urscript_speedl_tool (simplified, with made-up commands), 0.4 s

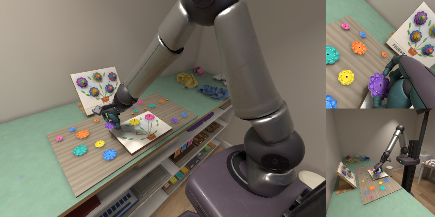R -194 453 507, 0 100 0, -77 0 64, 29, tips 16 17 108, 16 78 108, 6 45 63, -10 43 56, -22 42 51. Base. Camera 542, 5 56 83, 100 -9 0

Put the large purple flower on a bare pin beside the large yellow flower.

speedl(in_tool([-0.074, -0.003, 0.001, 0.00, -0.01, -0.57]), a=5)
rq_move(219)
set_thumb([0.000, 0.000, 0.000])
set_index([0.000, 0.000, 0.000])
set_middle([0.000, 0.000, 0.000])
set_ring([0.000, 0.000, 0.000])
set_little([0.000, 0.000, 0.000])
set_base([0.000, 0.000, 0.000])
